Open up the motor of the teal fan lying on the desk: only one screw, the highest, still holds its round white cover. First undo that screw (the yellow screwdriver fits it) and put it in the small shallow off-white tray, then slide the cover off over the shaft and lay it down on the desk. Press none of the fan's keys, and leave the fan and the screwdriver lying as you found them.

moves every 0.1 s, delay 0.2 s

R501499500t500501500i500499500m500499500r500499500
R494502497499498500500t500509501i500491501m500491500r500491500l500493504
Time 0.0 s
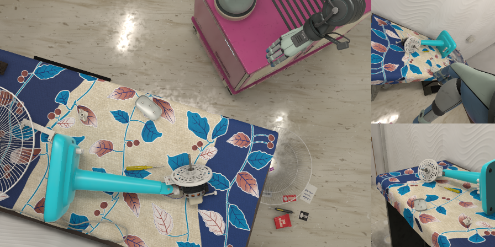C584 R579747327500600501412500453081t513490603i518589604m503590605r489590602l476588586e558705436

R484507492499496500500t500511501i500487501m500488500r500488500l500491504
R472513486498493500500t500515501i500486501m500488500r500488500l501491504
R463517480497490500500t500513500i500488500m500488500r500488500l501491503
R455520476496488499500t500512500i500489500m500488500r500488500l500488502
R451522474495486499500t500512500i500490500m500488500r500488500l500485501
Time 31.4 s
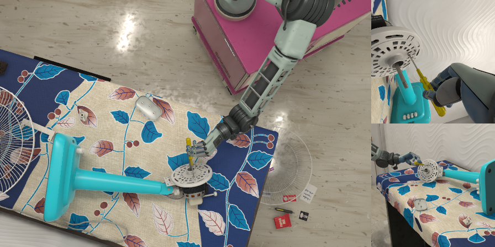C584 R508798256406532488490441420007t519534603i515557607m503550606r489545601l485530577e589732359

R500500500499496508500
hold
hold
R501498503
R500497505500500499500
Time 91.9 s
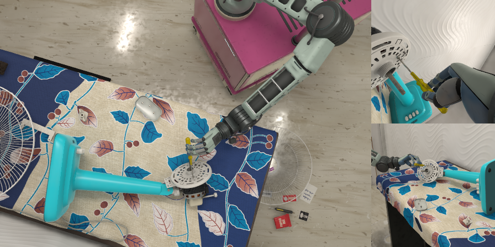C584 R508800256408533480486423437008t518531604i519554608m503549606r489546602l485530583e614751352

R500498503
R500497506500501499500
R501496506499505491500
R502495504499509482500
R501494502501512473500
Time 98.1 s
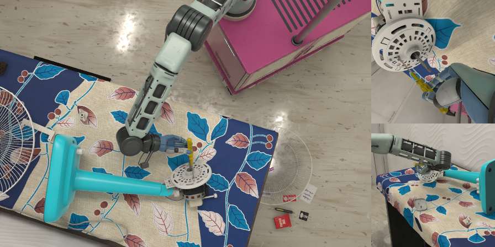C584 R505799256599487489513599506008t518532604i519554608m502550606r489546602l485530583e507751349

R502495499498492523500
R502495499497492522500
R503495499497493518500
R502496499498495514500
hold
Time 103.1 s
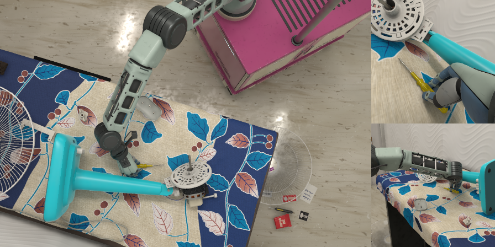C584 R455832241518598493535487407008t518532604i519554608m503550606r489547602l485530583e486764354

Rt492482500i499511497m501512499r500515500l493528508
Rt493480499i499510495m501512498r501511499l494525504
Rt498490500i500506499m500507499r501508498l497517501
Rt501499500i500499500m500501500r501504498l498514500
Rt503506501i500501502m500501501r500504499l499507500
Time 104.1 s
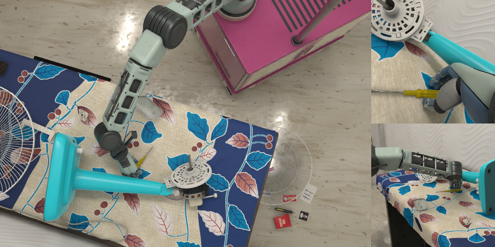C584 R455832241518598493535487407019t513529603i518559605m504562604r490568602l477565592e486764354

Rt500490502i500502501m500500501r499495500l500501500
hold
Rr500497500
Rt499491501
Rt498492501
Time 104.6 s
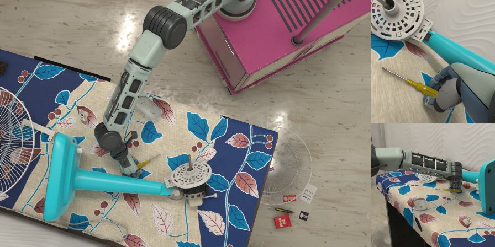C584 R455832241518598492535487407020t514527603i518558605m504560605r490564602l477561592e486764354

R500494502497500500500t498491501
R500487504493500500500t498491501
R499481510489500499500t499497500
R500479516488500499500t500502500
R499474522492500500500t501504500
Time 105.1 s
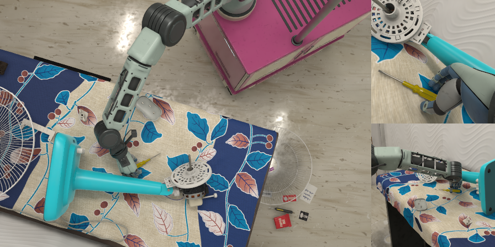C584 R455829241518598488534482408034t512515605i518561605m504561606r490562602l477563592e485762357

R500469525496500500500
R500468525
R499470524
R500475519
R500482514
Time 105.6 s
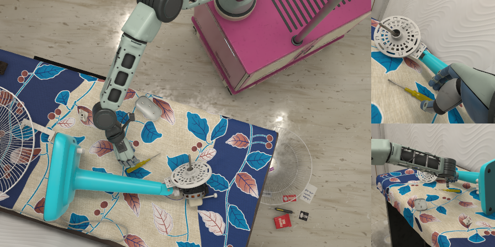C584 R454815252519595475534470411031t513517605i518561605m504561606r490562602l477563592e483749373

R501490508
R500496504
hold
hold
R503511497505506501500t500503500i500497500m500497500r500498500l500497500
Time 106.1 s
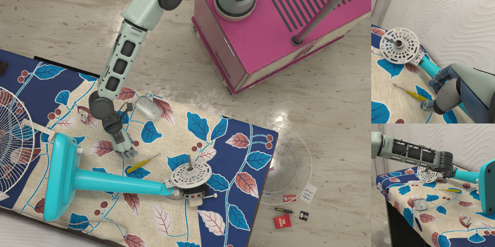C584 R454807258519595475534470411031t513517605i518561605m504561606r490562602l477563592e485744378

R505523493510512503500t500512500i500488500m500488500r500489500l500489500
R508531489513516504500t500506499i500497499m500498499r500492500l500493500e525494475
R507534489513517505500t501516495i500492497m500495498r500492500l500493500e528497470
R506529491510514504500t500505500i500495500m500495500r500496500l500495500
R504523494507509503500t500508498i500494499m500495499r500496500l500496500
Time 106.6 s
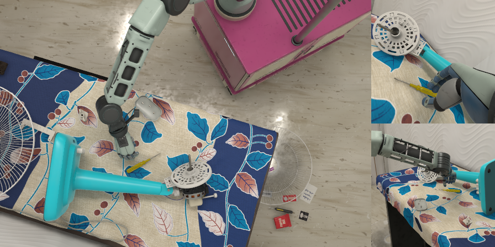C584 R455817256513598485521483404016t513525605i518553606m504553606r490554602l477555592e491742372

R503519497t501515494i499490497m500494498
R503515497501502501500t500498500i499500500m500499500
R503508496t501506498i500497499m500498500
R505503493500500500500t500492504i501502502m500501502
R504500493t500503500i500498500m500499500
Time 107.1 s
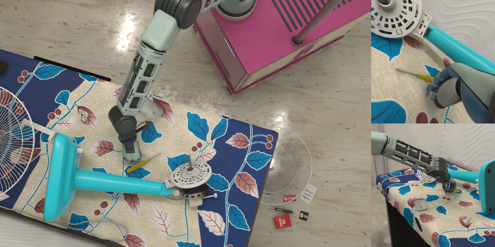C584 R457830252507600495506495400000t513538601i517546603m504548604r490549602l477551592e497744363

R504499493t499494503i500502502m500501501
R505499492
R505499492
R504498493i500501500
R504497493t500499500
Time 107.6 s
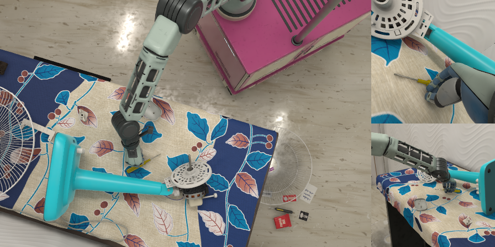C584 R459831249507600495506495400002t513534604i517547605m504549605r490549602l477551592e498746360

R504495497
R503492503
R503484509498498500500
R504475513495495499500
R505467516493493499500
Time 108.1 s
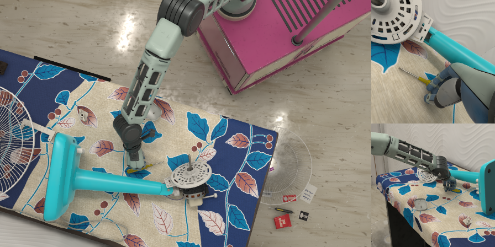C584 R461830246507600495506495400007t512530605i517549606m504549605r490549602l477551592e500746359

R505462518491492499500
R505467516492493498500
R504476512495495498500
R503486506497497499500
R501495502499499500500
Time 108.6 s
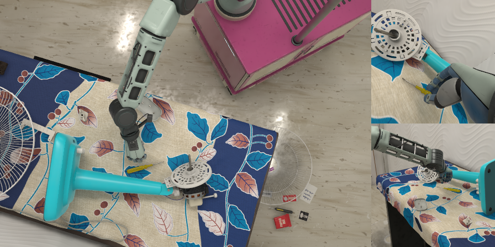C584 R463813254511598484518482403007t512530605i517549606m504549605r490549602l477551592e496737373

hold
hold
hold
Rt500496501i500506501m500497498r500499500
Rt500484502i499519502m500489487r501492493l501496498
Rt500470501i497531500m501485471r502483478l505485488
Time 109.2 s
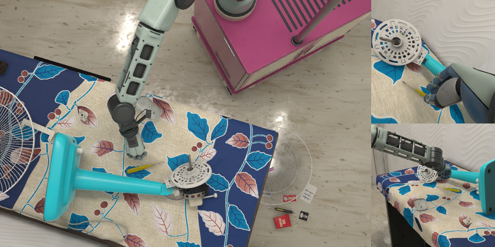C584 R464810255512598482520480404007t512530605i517549606m504549605r490549602l477551592e496736376

Rt500465498i496533497m502492464r502485463l507480473
Rt500473496m501499472r501494465l505486466
Ri498511497m500502486r500500478l501497473
Rm500501494r500503491l499502484
Rr500500496l499502494
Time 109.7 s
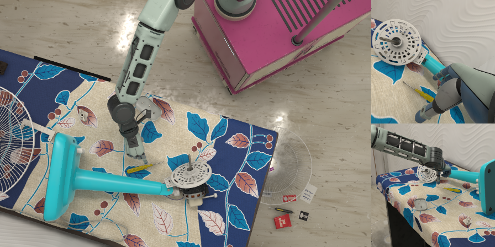C584 R464810255512598482520480404053t512495605i514586605m505536568r492532566l483531566e496736376

Rm500500499r500501497
R502498500499499501500t500506501i499494501r500500498l500500499
R508496500495493505500t501511499i500487496
R514494499491486510500t501515494i500484490e494499510
R518493499488481513500t500514487i500487487e490500513
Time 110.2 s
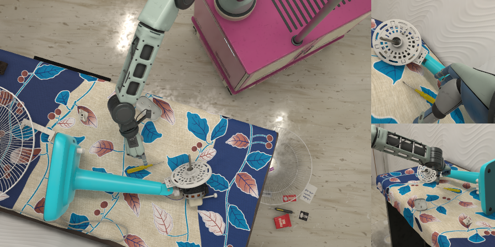C584 R464810255511598481520479404061t512490603i513589604m505537562r492534556l482533551e496736376

R521492498486479514500t500510488i500490490e486503514
R521492499486478514500t500510492i501490496
R521492499486478514500t501510497i501490499
R521492498486478514500t501512499i501488500
R521493498486478514500t501510500i501492500
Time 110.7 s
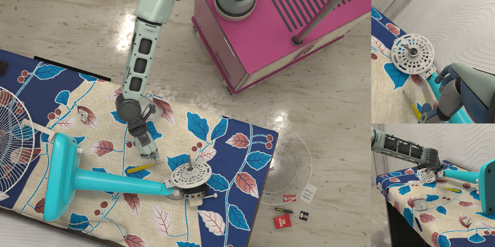C584 R472807254500593463552469421030t513509592i513567592m505537563r492534556l482533550e490737383

R520493498486478514500
R519493498485478514500t501504500i501497500
R519492498485479514500t500501500i500498500
R520493498486478515500t500500498i501492497m500500499r500500499l500500499
R520493498486478515500t500502500i500499500m500500499r499500500e493509496
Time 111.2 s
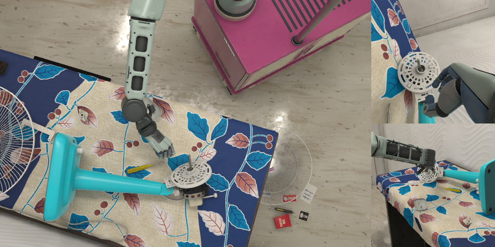C584 R483803252498577436589472463009t514524591i515554591m505537562r492534556l482533550e481742387

R519493497486478514500t501505498i501495498r500500499
R519492497486479514500t500501501i499503502m500500501r500500501
R519493497486479514500t500500501l500500501
R519492497486478514500t500499501e489518493
R519493496486478514500i500501500e482526492
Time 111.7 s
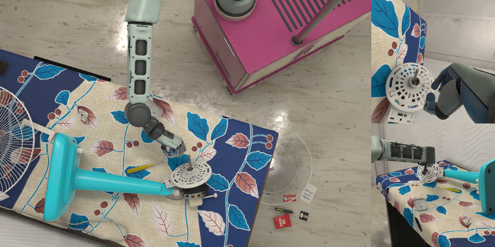C584 R494799250509557418600495508003t515527589i515549590m505536562r492534555l482533550e477748385

R519496494486479514500e483530488
R519499490488481513500e487531483
R516506485493488508500r500500499e491532478
R512513481498494503500e493533476
R508517480502499500500e495533476
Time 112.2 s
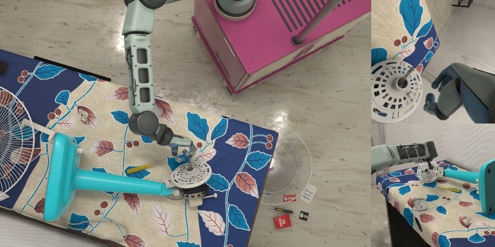C584 R504796247531539413586527543006t515526590i515552592m505537563r492534556l482533550e470761379

R507519479504502498500e499528477
R506517482504503498500
R505515485503502498500
R503508491
hold
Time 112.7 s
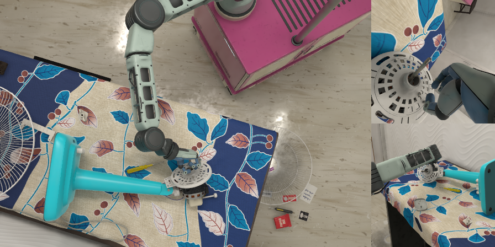C584 R509806236533542415585526546006t515526590i515552592m505537563r492534555l482533550e468776367

hold
hold
R501502496
R501504492
R502505492
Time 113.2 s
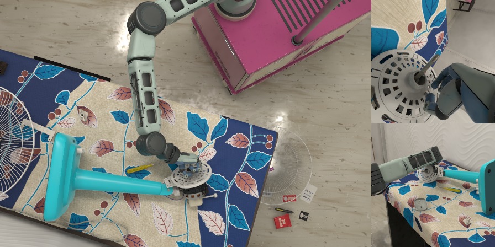C584 R509808233533543416586525545006t515526590i515552592m505537563r492534555l482533550e469778364

R501503494
R501501497
hold
hold
Rt500499501
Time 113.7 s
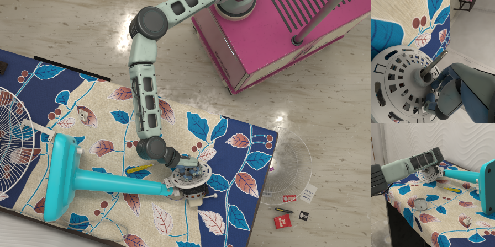C584 R510810230533543416586525545005t515527590i515552591m505537563r492534555l482533550e471780361

Rt500504501i500496501
hold
Ri500495500
Rt501503500i501494500
Rt501498500
Rt500498500i500499500
Rt500501499i500498498m500500499l501500499
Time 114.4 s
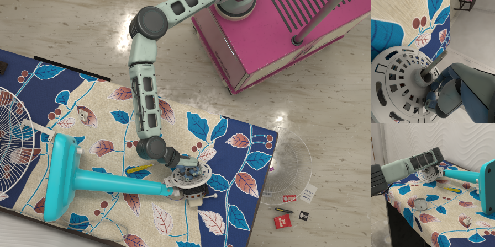C584 R509810230532543416586525545000t514530590i515548592m505536563r492534555l482533550e470780361

Rt500504499i500498498m500500497r500500497l501500498
hold
Rt501504499i501497499m500500497l500500498
Rt501503499m500500497r500500498l500500498
hold
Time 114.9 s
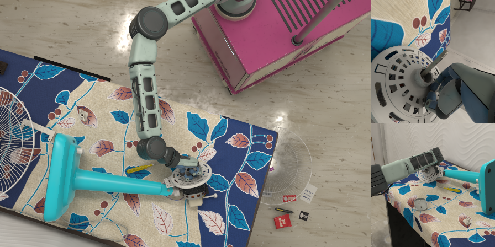C584 R510810230532543416586525545000t514530590i516546591m505537560r492534553l482533549e471780361

Ri500497499m500500497r500500498l500500498
R501499501
R501497507m500500498r500500498l500501498
R500495513
R499493516i501497499m500501498r500501499l500501498
R498493516t500505498i501496499r500501499
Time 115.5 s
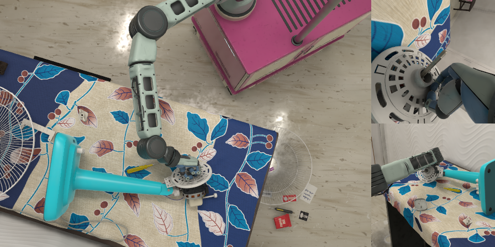C584 R510810231532543416586525545000t514530590i516546591m505537556r492534550l482533546e470779362

R500496509i500497499
Rr500501499
Rt500502499i500497499
hold
Ri500498499
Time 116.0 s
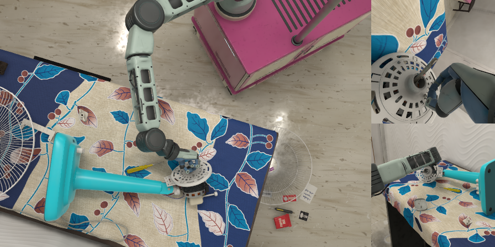C584 R509808237532543416586525545000t515533589i516543590m505538554r492535548l482534544e468777367

Rt500499500i500502500m500499502r500500502l500500501
Rt500495501i499507501m500499503r500499505l501499505
Rt500493501i499509501m500500505r500499504l500499503
Rm500500504
Rr500500502l500500501
Rm500500504
Rr500500503l501499503
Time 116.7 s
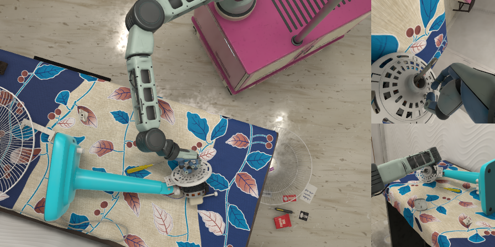C584 R509808237533543416586525545004t515528590i515551592m505537558r492534552l482533547e468777367

Rl500500501
Rl500500501
Rl500500501
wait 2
R500499500501503493500
R500499499502506487500
R499500498502508484500
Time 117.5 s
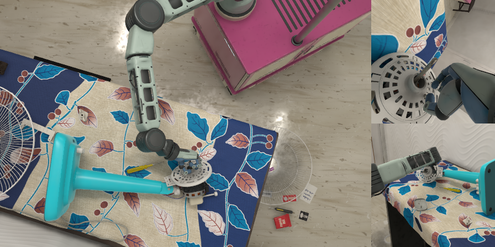C584 R509808237533543416586525545006t515526590i515552592m505537562r492534556l482533550e468777367

R500500498501507483500
R500500498501507483500
R501500498501507484500
R501499498501507485500
R499500499501506486500
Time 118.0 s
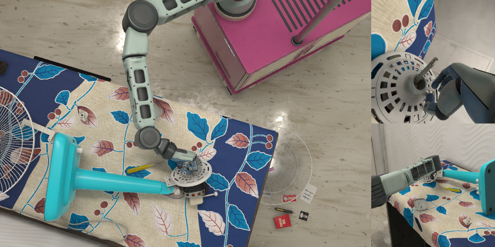C584 R509808235533537413593500536006t515526590i515552592m505537562r492534556l482533550e462787370

R501499500501503492500
hold
hold
hold
R502501497
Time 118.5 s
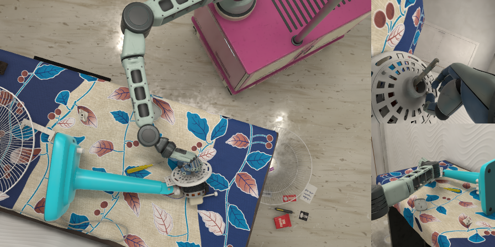C584 R509808234532532411594479526006t515526590i515552592m505537562r492534556l482533550e458795371

R503503493
R503504492
R502503494
hold
hold
Rt501499502
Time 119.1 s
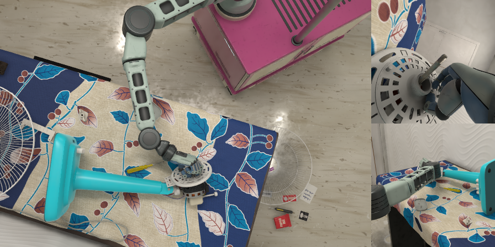C584 R509810232532532411594479526005t514527589i515552592m505537562r492534556l482533550e459796369

Rt500503501i500495500
hold
hold
Rt501503501i501495500
hold
Rt501498501i500499500
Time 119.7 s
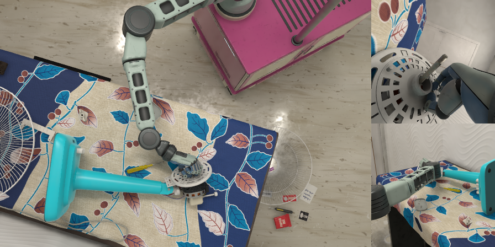C584 R509810232532532411594479526001t514529590i515549592m505537562r492534556l482533550e459796369

Rt501500499i500499498r500500499l500500499
Rt501502499i500497498m500500497r500500497l500500498
Rt501502499
R501500499t501503500i501496499l501500498
Rm500500497r500500498l501500498
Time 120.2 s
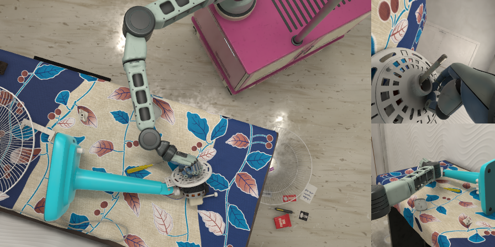C584 R509810231532532411594479526000t514530589i516547591m505537562r492534555l482533550e460796368

Rr500500498
Rm500500497r500500498l500500498
R501500499499499504500m500500498r499500498
R501500499498496511500
R501500499498494516500
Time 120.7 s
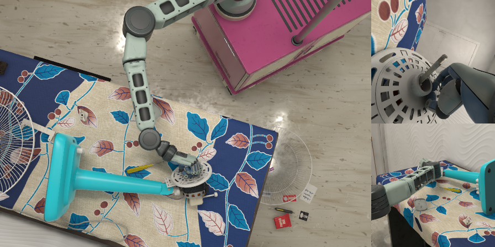C584 R509810231532532411594479527000t514530589i516546591m506537557r492534551l483533546e460796368

R502500499498494518500
R501500499498493519500t500502499m500500499r500501499l500501499
R501499499498493519500
R501499499498494519500t500504499i500495498r500501499
R501499499498494519500m500501499r500501498l500501499
